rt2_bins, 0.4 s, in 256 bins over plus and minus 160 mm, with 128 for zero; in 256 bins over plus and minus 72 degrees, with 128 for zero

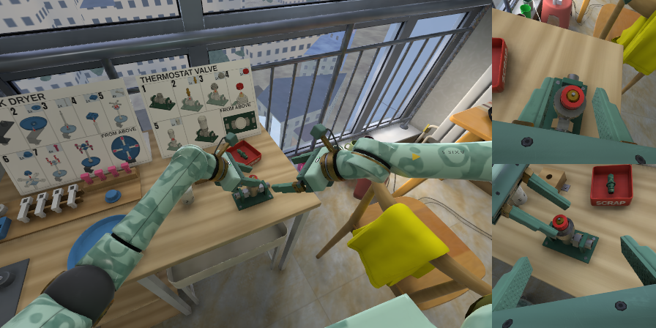R 462 -236 161, 57 46 -68, 63 -78 1, 105. L 520 -157 110, 11 -76 -64, -99 -15 0, 46. Camera 149 -24 594, 64 -20 -74, -29 -96 0

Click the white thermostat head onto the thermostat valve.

0 128 128 128 128 128 128 13 137 171 151 127 128 138 118
